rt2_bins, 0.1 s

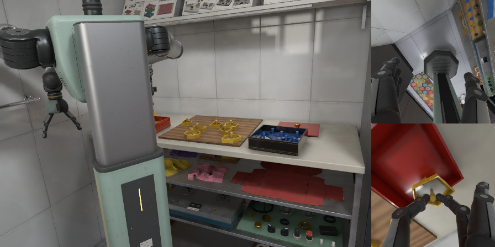R 645 -429 131, 12 0 -99, 99 -4 12, 9, tips 0 -15 145, 23 91 138, 0 12 147, -23 92 138. L 372 136 165, 0 0 -100, -4 -100 0, 126, tips 0 76 145, 23 -74 147, 0 -74 147, -23 -74 147. Base. Camera -961 277 495, 82 -50 -27, -53 -84 -7

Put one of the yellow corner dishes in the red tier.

0 135 134 125 126 128 120 255 128 128 128 128 128 128 128 128 128 128 128 128 128 128 128 128 128 128 0 128 128 128 128 128 128 128 128 128 128 128 128 128 128 128
